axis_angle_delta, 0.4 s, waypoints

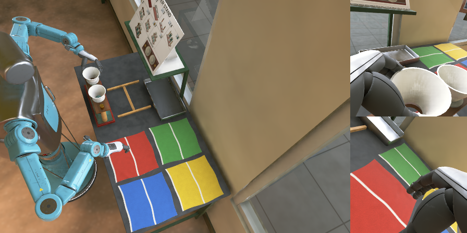R 404 -287 173, 0 0 -100, 98 18 0, 87, tips 15 -4 124, 21 97 126, 4 97 125. L 366 207 221, -11 -76 -64, -99 14 1, 66, tips 15 -4 124, 21 -88 125, 4 -82 125. Base. Camera 405 -844 1500, 23 45 -86, 95 -29 10

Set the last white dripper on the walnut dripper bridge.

right position: 0.0 0.0 0.0; gripper: 8.7; thumb: 0.0 0.0 0.0; index: 0.0 0.1 0.0; middle: 0.0 0.0 0.0
left position: -0.1 -0.1 -0.7; rotation: 0.61 -0.12 -0.78 0.2; gripper: 5.1; thumb: 0.1 -1.7 0.0; index: 0.0 1.1 0.0; middle: 0.0 0.4 -0.1
base: 0.0 0.0 0.0
